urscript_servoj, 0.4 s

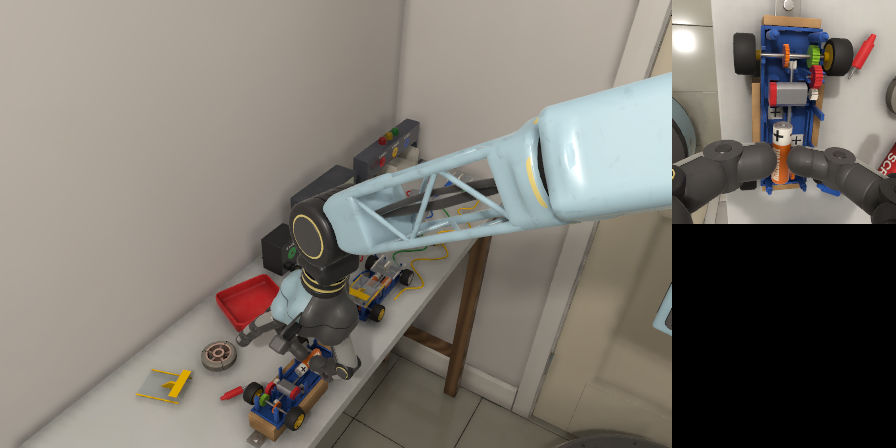R joints -87 64 -57 107 72 44 -14, 546 470 73, 17 2 -98, 98 13 17, 6, tips 0 -18 158, 30 100 175, 0 12 160, -30 100 175. Torso joints 548. Camera 140 865 730, 54 -61 -58, -74 -67 1
servoj([-1.5271, 1.1125, -0.9975, 1.8672, 1.2626, 0.7639, -0.2502])
rq_move(244)
set_thumb([0.000, -0.018, 0.158])
set_index([0.030, 0.100, 0.175])
set_middle([0.000, 0.012, 0.160])
set_ring([-0.030, 0.100, 0.175])
set_torso([0.548])

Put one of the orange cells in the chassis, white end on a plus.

servoj([-1.5241, 1.1126, -0.9922, 1.8680, 1.2689, 0.7590, -0.2565])
rq_move(255)
set_thumb([0.000, -0.013, 0.155])
set_middle([0.000, 0.005, 0.156])
set_ring([-0.030, 0.099, 0.175])
